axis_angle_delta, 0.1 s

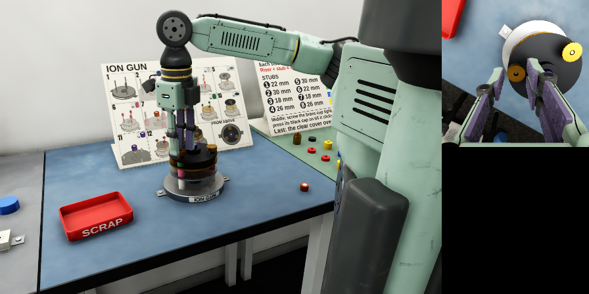R 640 159 132, 0 0 -100, 69 -72 0, 30. Base. Camera -15 299 418, 86 -31 -40, -34 -94 1

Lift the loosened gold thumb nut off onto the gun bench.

position: 0.0 0.0 0.7; rotation: 0.00 0.00 -1.00 28.5
base: 0.0 0.0 0.0
